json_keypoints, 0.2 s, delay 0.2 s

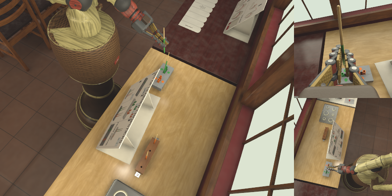R 459 45 271, 85 -7 -52, -16 -98 -13, 5. Base. Camera 607 -678 1021, -12 46 -88, 92 38 7
{"arm": {"points": [356.6, 53.9, 333.2, 460.9, 57.6, 272.6, 457.0, 33.3, 269.5]}, "base": [0.0, 0.0, 0.000]}

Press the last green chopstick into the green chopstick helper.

{"arm": {"points": [366.1, 106.2, 262.8, 465.8, 101.3, 195.4, 461.9, 81.7, 194.0]}, "base": [-0.1, 0.0, 0.000]}
